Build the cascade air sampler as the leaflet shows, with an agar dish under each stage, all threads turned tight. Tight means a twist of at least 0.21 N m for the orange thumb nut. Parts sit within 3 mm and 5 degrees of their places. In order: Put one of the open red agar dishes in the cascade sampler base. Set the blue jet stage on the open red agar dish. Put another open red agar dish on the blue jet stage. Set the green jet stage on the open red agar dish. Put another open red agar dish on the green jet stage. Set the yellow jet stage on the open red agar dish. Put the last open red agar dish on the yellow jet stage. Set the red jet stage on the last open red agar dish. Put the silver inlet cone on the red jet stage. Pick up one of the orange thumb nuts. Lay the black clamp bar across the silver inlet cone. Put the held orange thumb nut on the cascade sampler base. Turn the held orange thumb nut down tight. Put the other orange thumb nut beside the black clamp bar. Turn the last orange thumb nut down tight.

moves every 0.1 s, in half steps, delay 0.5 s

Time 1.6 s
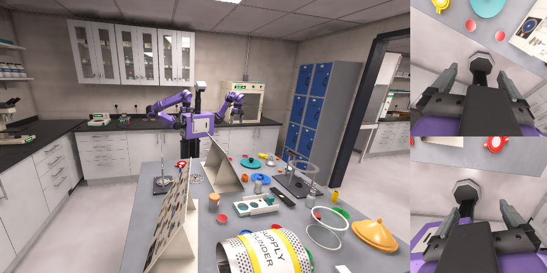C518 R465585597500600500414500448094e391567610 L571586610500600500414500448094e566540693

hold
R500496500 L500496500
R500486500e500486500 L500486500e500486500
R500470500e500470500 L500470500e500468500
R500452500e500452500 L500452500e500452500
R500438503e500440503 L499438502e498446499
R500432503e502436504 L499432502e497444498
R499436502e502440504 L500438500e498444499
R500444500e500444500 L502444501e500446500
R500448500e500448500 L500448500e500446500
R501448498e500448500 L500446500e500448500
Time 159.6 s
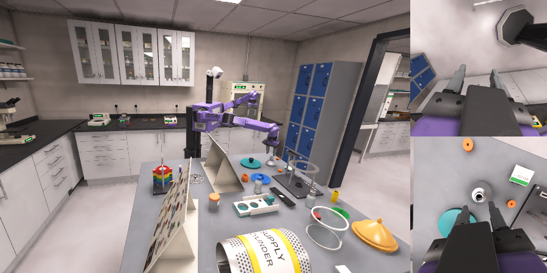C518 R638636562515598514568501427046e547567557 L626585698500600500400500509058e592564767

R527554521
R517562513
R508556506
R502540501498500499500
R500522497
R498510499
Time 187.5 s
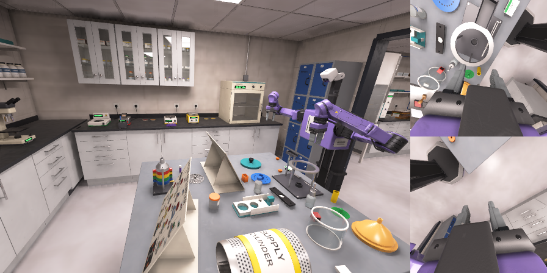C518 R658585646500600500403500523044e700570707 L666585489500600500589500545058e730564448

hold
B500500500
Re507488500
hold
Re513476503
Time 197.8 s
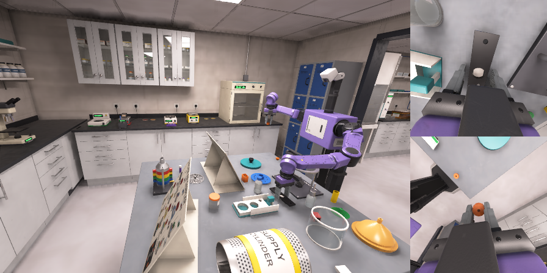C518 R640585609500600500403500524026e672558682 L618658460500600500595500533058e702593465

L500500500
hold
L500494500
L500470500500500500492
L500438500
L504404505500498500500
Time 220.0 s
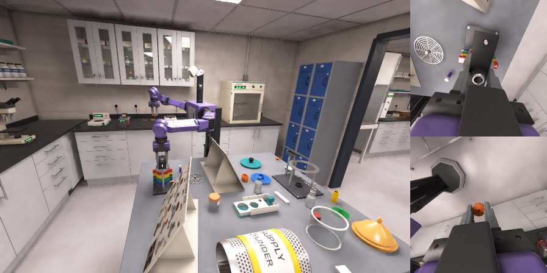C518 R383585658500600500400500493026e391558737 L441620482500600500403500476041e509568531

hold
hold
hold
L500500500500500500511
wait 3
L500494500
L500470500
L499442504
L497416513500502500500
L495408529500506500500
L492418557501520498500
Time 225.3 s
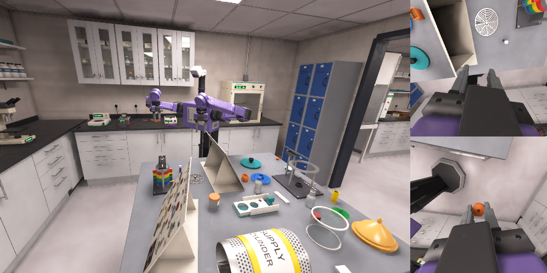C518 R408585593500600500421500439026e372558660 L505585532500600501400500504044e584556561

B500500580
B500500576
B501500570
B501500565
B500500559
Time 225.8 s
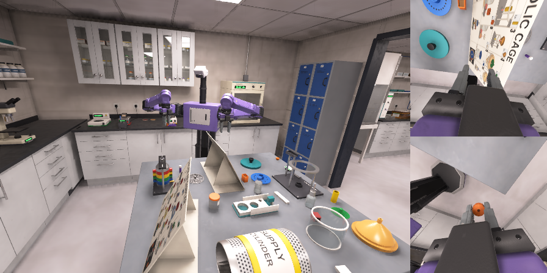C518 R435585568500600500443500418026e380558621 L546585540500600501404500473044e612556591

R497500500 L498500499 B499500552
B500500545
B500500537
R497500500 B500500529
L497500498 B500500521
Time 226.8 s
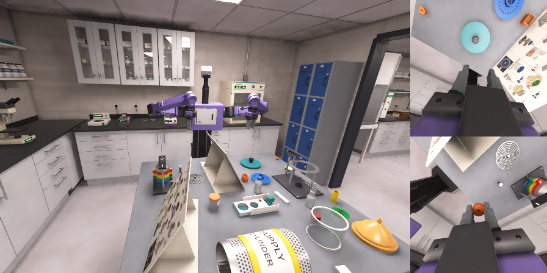C518 R478585551500600500479500402026e405558580 L592585567500600501421500438044e632556637

hold
hold
hold
R483508479500500497500
R466518456499500494500
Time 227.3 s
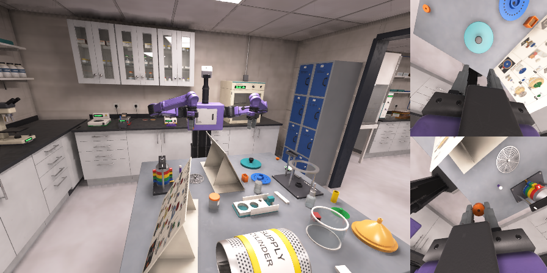C518 R479585551500600500481500402026e406558579 L593585569500600501422500437044e632556638

R445528430499500492500
R433536416497500490500
R428538407497500490500e477554510
R426540406497500490500e485552506
R426538406497500490500e490548503
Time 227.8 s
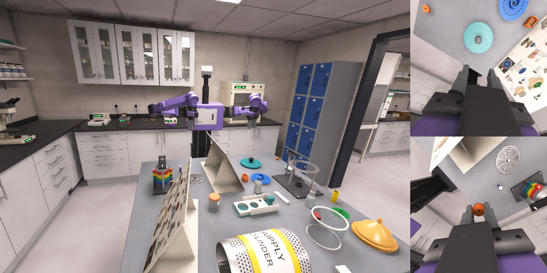C518 R478586549501600500481500402026e404560580 L593585568500600501422500437044e632556638

R428538407497500490500e496544502 Le500498500
R427538404496500489500
R427540404496500489500
R426540406496500489500
R429538408496500492500e518514489
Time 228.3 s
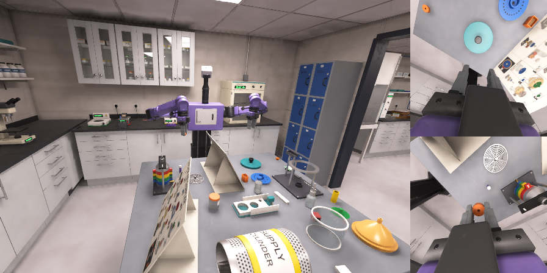C518 R465593531508600499481501402026e400570581 L593585568500600501422500437044e632556638

R436534416496502492500e521504486
R446528429495502494500e525502481
R460520447496500495500
R473512462
R486506479497500498500
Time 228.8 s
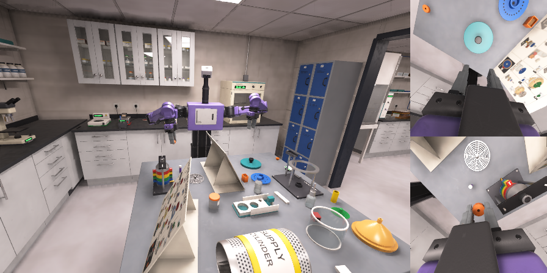C518 R449601511516599498481501402026e402576580 L593585568500600501422500437044e632556638

hold
hold
R500500500500500500500
hold
hold
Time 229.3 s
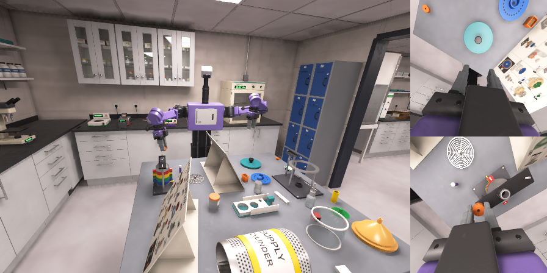C518 R440607498520598497481501402026e407576577 L593585568500600501422500437044e632556638

hold
hold
R499500502
R496502502
R495508504
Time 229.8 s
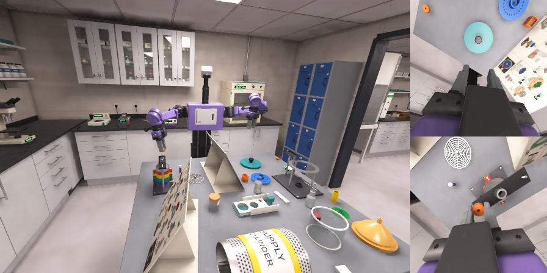C518 R439607497521598496481500402026e407576577 L593585568500600501422500437044e632556638

R493510502
R493512502
R493512502
R492512504
R492512504
R493512502
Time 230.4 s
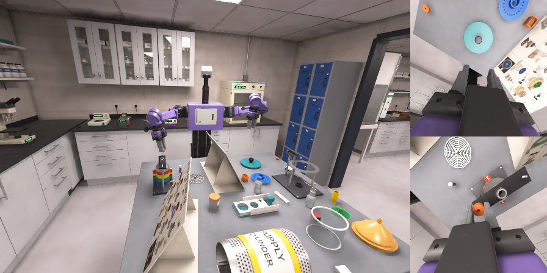C518 R439607498521598496481500402026e406577578 L593585568500600501422500437044e632556638

R497514500
R500514500
R500514500
R500514500
R500514500
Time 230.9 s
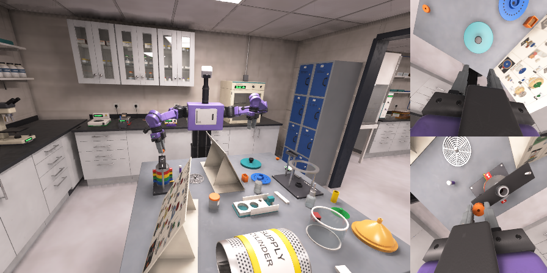C518 R437610498521598496481500402026e404578579 L593585568500600501422500437044e632556638

R500514500
R500514500
R499512502
hold
hold
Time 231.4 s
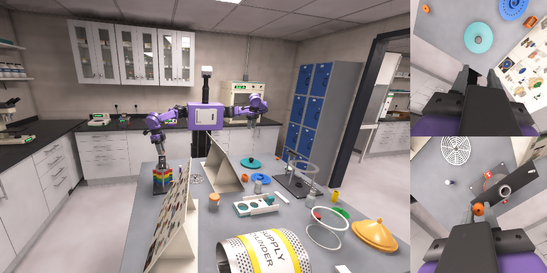C518 R437613498521598496481500402026e404579579 L593585568500600501422500437044e632556638

hold
R500500500
hold
hold
hold
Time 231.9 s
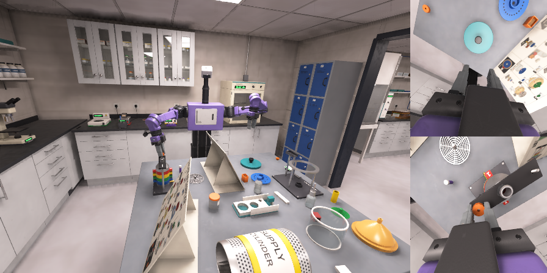C518 R437615498521598496481500402026e404580579 L593585568500600501422500437044e632556638

R500500500500500500510
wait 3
R500500500500500503500
R499502502502500511500
R499502502505500524500
R499502502506500532500
R500500500507500533500
R503500500505500524500
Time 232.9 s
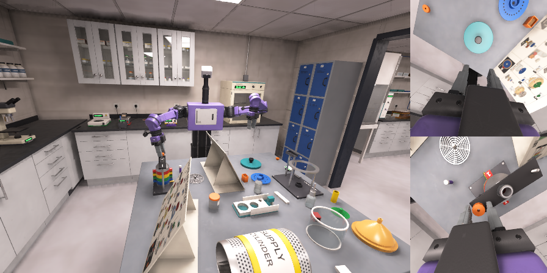C518 R437615498520598496481500402036e404580579 L593585568500600501422500437044e632556638

hold
hold
R497500500502500501487
R497500500500500500500
hold
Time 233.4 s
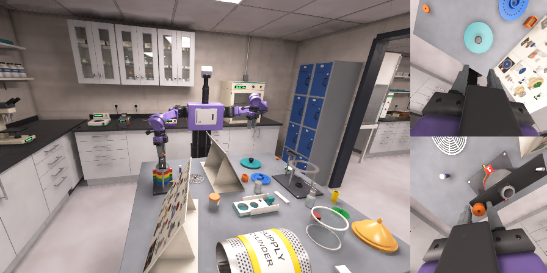C518 R437615498502600500481500402036e409577576 L593586568500600501422500437044e632556638

hold
R499500502500506500495
R499500502500542500500e499500502
R499500502500582500500
R499500502500612500500
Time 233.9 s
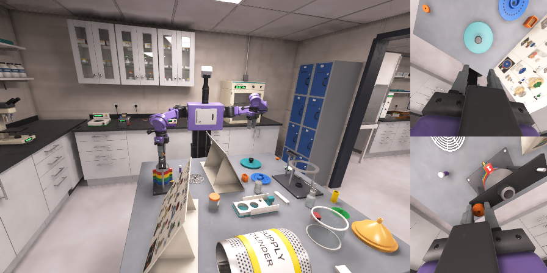C518 R437616498500600500481500402027e409577576 L593585568500600501422500437044e632556638

R499500502500624500500e496484499
R499500502500628500500
R500500503502628501500e499490502
R500500503500628500500
R500500503500628500500
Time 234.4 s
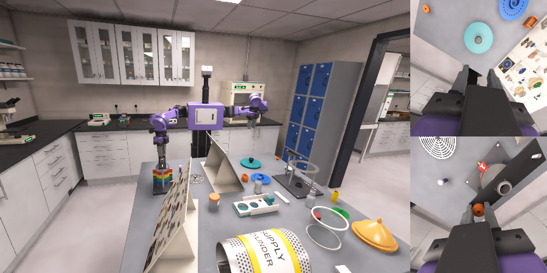C518 R437616498500600500447500415026e409575576 L593585568500600501422500437044e632556638

R500500503500628500500e497482500
R500500503502628501500
R500500503502628501500e501490498
R500500503500628500500
R500500503500628500500
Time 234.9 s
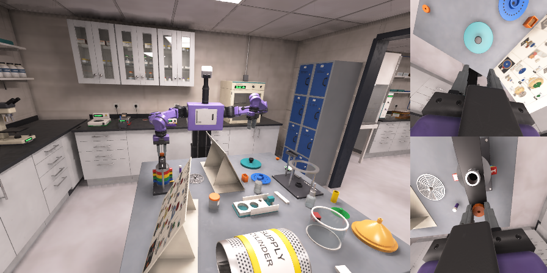C518 R437616498500600500400500492026e408572576 L593585568500600501422500437044e632556638

R500500503500628500500e499482502
R502500501500628500500
R502500501500622500500e501488498
R502500501500588500500
hold
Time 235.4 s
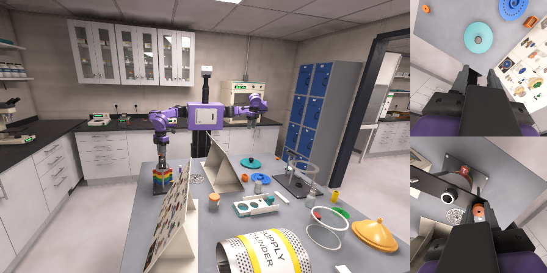C518 R437616498500600500434500575026e408569577 L593585568500600501422500437044e632556638

hold
hold
hold
R502500501500454500510
R502500501500408500500e500512500
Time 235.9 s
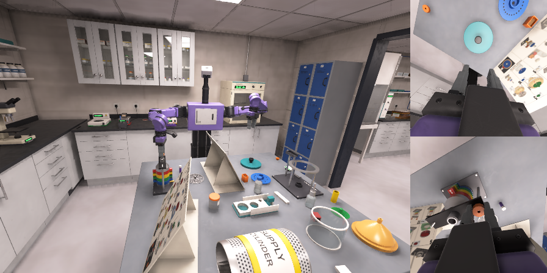C518 R437616498500600500503500600026e408566577 L593585568500600501422500437044e632556638

R500500500500370500500
R500500500500360500500e501520498
R500500500502356501500
R499500502502356501500e502522497
R500500500500356500500
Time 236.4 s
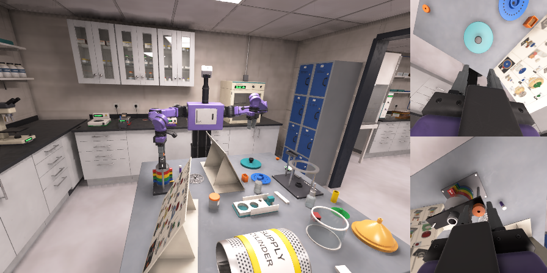C518 R437616498500600500483500599036e407567577 L593585568500600501422500437044e632556638

R500500500501356498500e504522498
R500502500500356500500
R500500500500358500500e506522499
R500500500500358500500
R500500500500358500500e505518496
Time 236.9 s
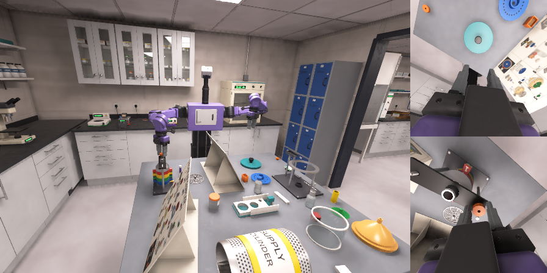C518 R437616498500600500407500536036e408571576 L593585568500600501422500437044e632556638

R500500500500356500500
R500500500500356500500e506520499
R500498500500356500500
R500500500500356500500e508524499
R499502502500356500500
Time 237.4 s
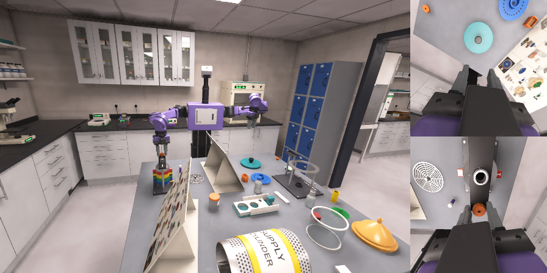C518 R437616498500600500422500437036e409574576 L593585568500600501422500437044e632556638

R499500502500356500500
R500500500500358500500
R500500500500358500500
R500500500500358500500
R500500500500356500500
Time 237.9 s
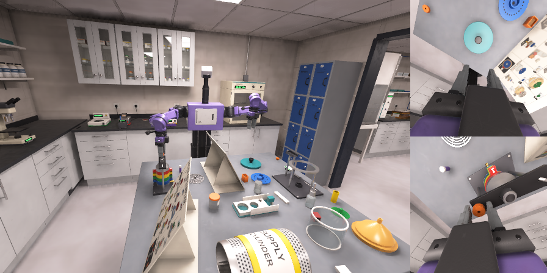C518 R437616498500600500516500401036e410578576 L593585568500600501422500437044e632556638

R500500500500356500500e497494500
R500500500500356500500
R500498500500356500500
R500498500501372498500
R500500500500450500500
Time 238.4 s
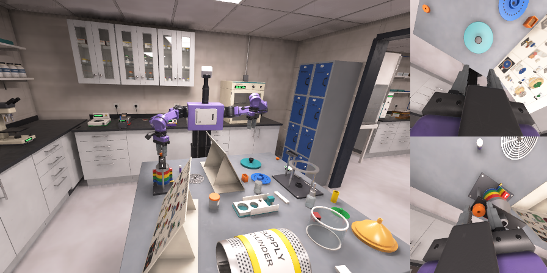C518 R437616498500600500593500464036e411580576 L593585568500600501422500437044e632556638

R500500500500540500486
R500500500500608500500
R502500501498636499500
R502500501500642500500e493480502
R502500501499644502494
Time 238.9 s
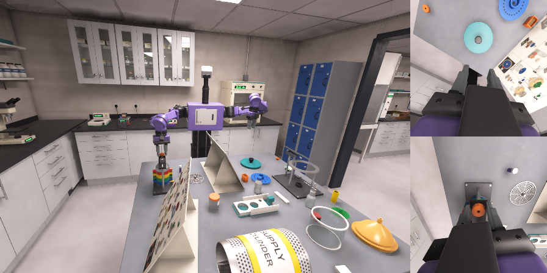C518 R437616498500600501585500552036e411579575 L593585568500600501422500437044e632556638

R502500501500644500500e497488500
R502500501500644500500
R502500501500644500500
R502500501500644500500e494482501
R502500501500644500500
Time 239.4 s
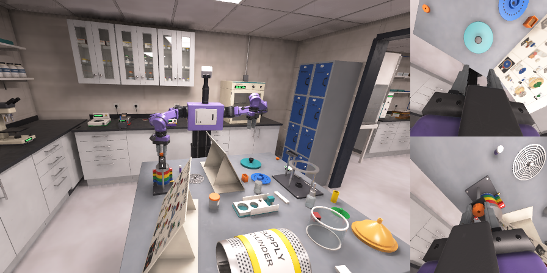C518 R437616498500600500594500466027e409575576 L593585568500600501422500437044e632556638

R502500501500644500500e498488499
R502500501500644500500
R502500501500644500500
R502500501500644500500e498480503
R502500501502644501500
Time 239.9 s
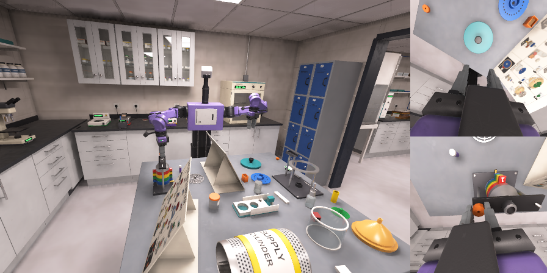C518 R437616498500600500518500402027e408571576 L593585568500600501422500437044e632556638

R502500501502644501500e502486501
R502500501502644501500
R502500501499642502500e499486502
R502500501499642502500
R502500501499644502500
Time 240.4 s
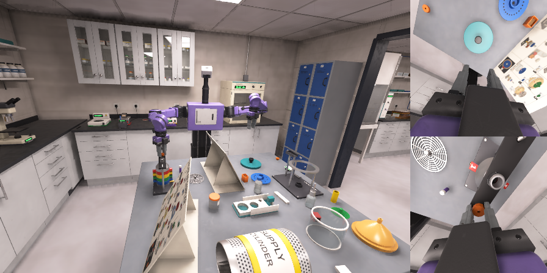C518 R437616498500600500423500436027e408567577 L593586568500600501422500437044e632556638

R502500501500644500500e502482501
R502500501500644500500
R502500501500644500500e503488500
R502500501500644500500
R502500501500636500500
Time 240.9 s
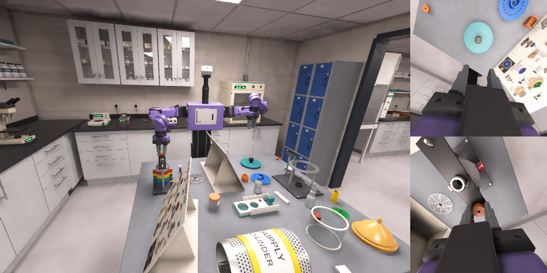C518 R437616498500600500406500534027e408563577 L593585568500600501422500437044e632556638

R502500501500596500500
R502500501500552500500
hold
hold
hold
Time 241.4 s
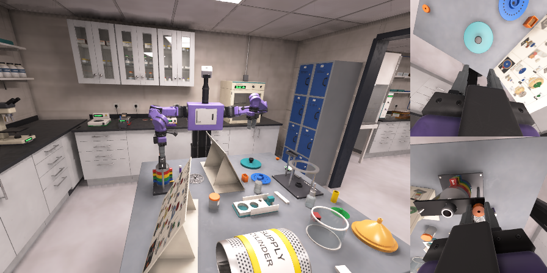C518 R437616498500600500482500598027e408559577 L593585568500600501422500437044e632556638

R502500501500454500510e497510500
R502500501500408500509
R499500502500370500500e494524498
R497500500500360500500
R497500500500358500500
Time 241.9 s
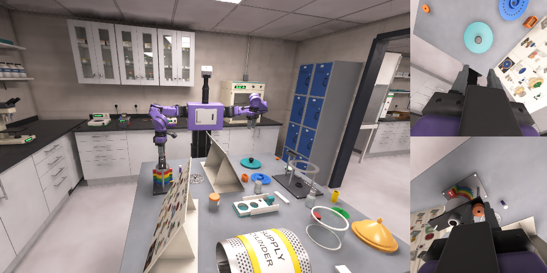C518 R437616498500600500505500600027e409558577 L593585568500600501422500437044e632556638

R498500499500360500500e498520499
R500500500500360500500
R500500500502360501500e500524500
R500500500500360500500
R500500500500358500500
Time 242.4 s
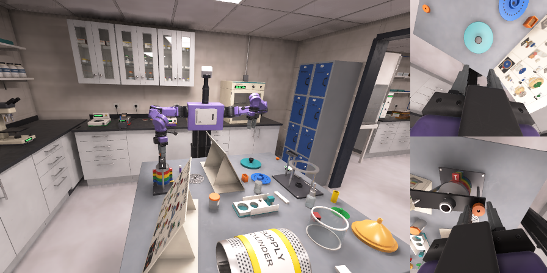C518 R437616498500600500431500572036e408562577 L593585568500600501422500437044e632556638

R500500500500358500500e500520497
R500500500500358500500
R500500500500360500500e502524494
R500500500500360500500
R500500500500360500500
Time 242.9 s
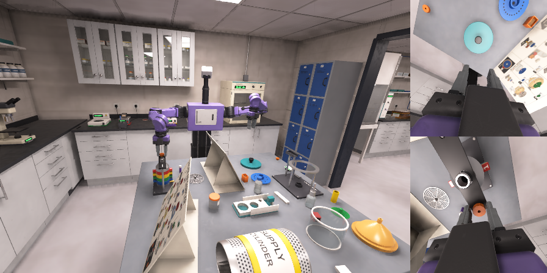C518 R437616498500600500402500478036e408566577 L593585568500600501422500437044e632556638

R500500500500360500500e501518498
R499500502500360500500
R500500500500358500500e504522498 Le498502499
R500500500500358500500
R500500500500358500500e506524499
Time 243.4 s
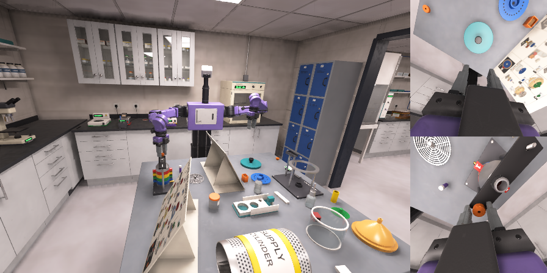C518 R437616498500600500468500405036e408570577 L593585568500600501422500437044e632555638

R500500500500360500500
R502500501500360500500
R500502500500360500500e506520499
R500500500500358500500
R500500500500358500500
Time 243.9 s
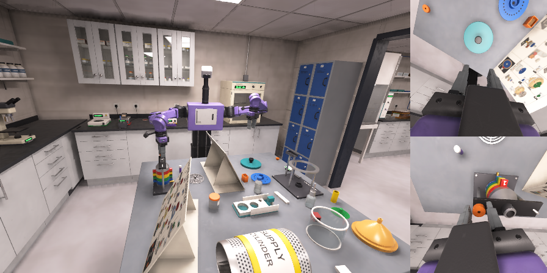C518 R437616498500600500565500424036e408573576 L593585568500600501422500437044e632556638

R500500500500374500500e506518499
R500500500500452500500
R500500500500540500487
R500500500500610500500e494484501
R499500502500636500500
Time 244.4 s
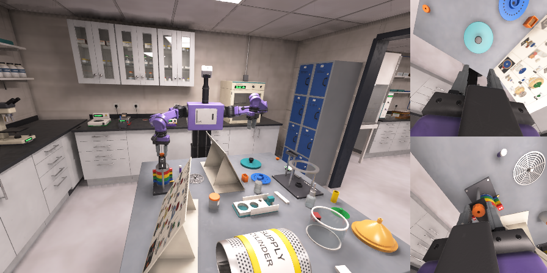C518 R437616498500600500599500517036e410577576 L593585568500600501422500437044e632556638

R502500501500644500500e495486504
R502500501500644500500
R502500501500644500497
R502500501499644502500e495486504
R502500501499644502500
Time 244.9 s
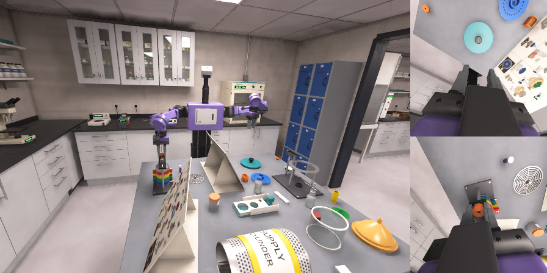C518 R437616498500600500600500497025e409576576 L593585568500600501422500437044e632556638

R502500501500644500500
R502500501500644500500e498482503
R502500501500644500500
R502500501500644500500
R502500501500644500500e498482503
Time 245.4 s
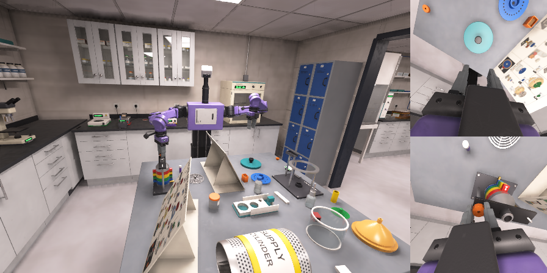C518 R437616498500600500548500412026e408573576 L593586568500600501422500437044e632556638

R502500501500644500500
R502500501500644500500e500488500
R502500501500644500500
R502500501500644500500
R502500501500642500500e500480503
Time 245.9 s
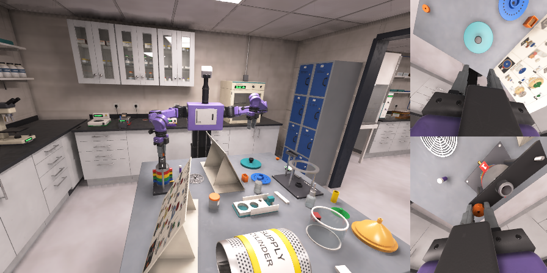C518 R437616498500600500447500415026e408568577 L593585568500600501422500437044e632556638

R502500501500642500500
R502500501500644500500e500484503
R502500501500644500500
R502500501500644500500e502486501
R502500501500644500500
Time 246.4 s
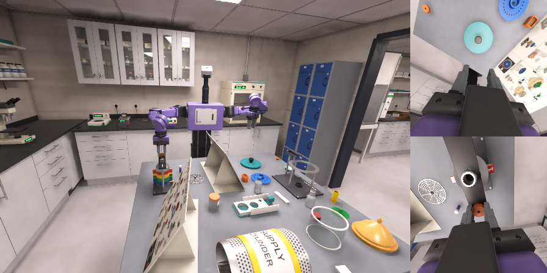C518 R437616498500600500400500503026e408565577 L593585568500600501422500437044e632556638

R502500501500644500500
R502500501499636502500e503480502
R502500501500596500500
R502500501500552500500
hold
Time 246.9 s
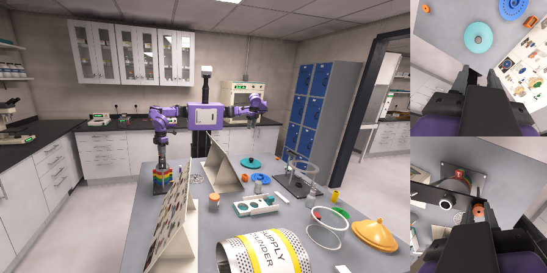C518 R437616498500600500453500588026e408561577 L593585568500600501422500437044e632556638

hold
hold
R502500501500452500510
R502500501500406500500e497516498
R499500502500368500500
